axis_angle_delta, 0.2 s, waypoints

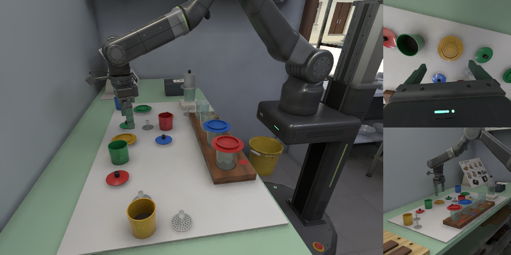R 727 36 103, -1 0 -100, 28 -96 0, 107. Base. Camera 620 716 409, -15 -87 -46, -99 16 1

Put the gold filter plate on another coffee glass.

position: 1.9 -0.7 -0.9; rotation: 0.03 -0.61 -0.79 0.9
base: 0.0 0.0 0.0
